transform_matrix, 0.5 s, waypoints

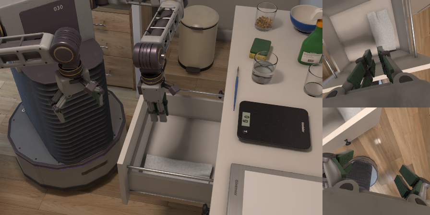R 576 -106 890, 0 0 -100, 0 -100 0, 112. L 673 120 817, 11 9 -99, 70 -71 1, 18. Camera 1404 -364 1739, -58 39 -71, 56 83 0
right matrix: 1.000 -0.001 -0.003 0.576 -0.001 -1.000 -0.001 -0.106 -0.003 0.001 -1.000 0.890; gripper: 0.112
left matrix: 0.704 0.702 0.106 0.673 0.696 -0.712 0.090 0.120 0.139 0.010 -0.990 0.817; gripper: 0.018

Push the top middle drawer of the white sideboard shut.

right matrix: 1.000 -0.001 -0.001 0.576 -0.001 -1.000 -0.001 -0.106 -0.001 0.001 -1.000 0.889
left matrix: 0.685 0.704 0.188 0.561 0.679 -0.711 0.186 0.067 0.264 0.000 -0.964 0.818; gripper: 0.000
